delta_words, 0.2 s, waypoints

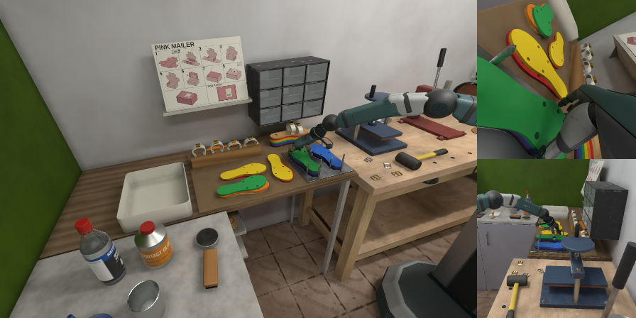R 278 629 1001, 4 93 36, -99 0 11, 70, tips 16 -11 123, 16 104 124, 7 43 74. Base. Camera 1581, -3 54 84, 100 6 0

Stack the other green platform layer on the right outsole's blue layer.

R right 2 up 19 near 2 tipright 1 open 1t500500500i500500500m500500500 B500500500
